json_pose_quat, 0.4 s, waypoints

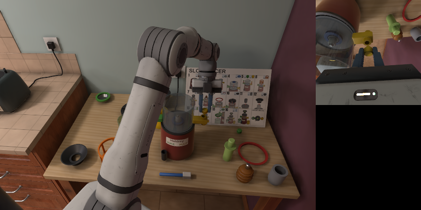R 575 -30 253, -38 -19 -91, 44 -90 1, 22. Base. Camera -56 -226 816, 64 43 -64, 53 -85 -4
{"arm": {"position": [0.575, -0.030, 0.253], "rotation": [0.052, 0.951, 0.221, -0.211], "gripper": 0.022}, "base": [0.000, 0.000, 0.000]}

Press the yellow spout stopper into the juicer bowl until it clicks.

{"arm": {"position": [0.574, -0.028, 0.247], "rotation": [0.052, 0.951, 0.221, -0.210], "gripper": 0.012}}
